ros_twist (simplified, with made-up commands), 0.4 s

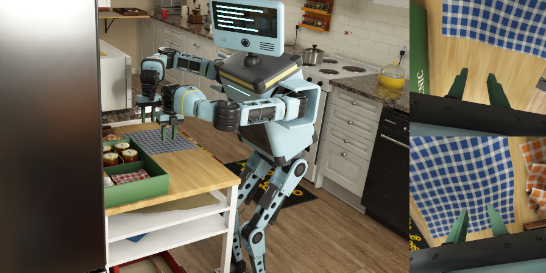R 472 -272 104, 3 4 -100, 100 -3 3, 36. L 473 -52 98, 2 -5 -100, -100 4 -2, 37. Base. Camera 1272 1506 848, -49 -78 -39, -86 51 6

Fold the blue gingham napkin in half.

right_twist: {linear: {x: -0.082, y: -0.166, z: -0.064}, angular: {x: -0.05, y: 0.05, z: -0.02}}
right_gripper: {position: 0.036}
left_twist: {linear: {x: -0.070, y: -0.110, z: -0.060}, angular: {x: 0.08, y: 0.04, z: -0.01}}
left_gripper: {position: 0.037}
cmd_vel: {linear: {x: 0.000, y: 0.000}, angular: {z: 0.000}}
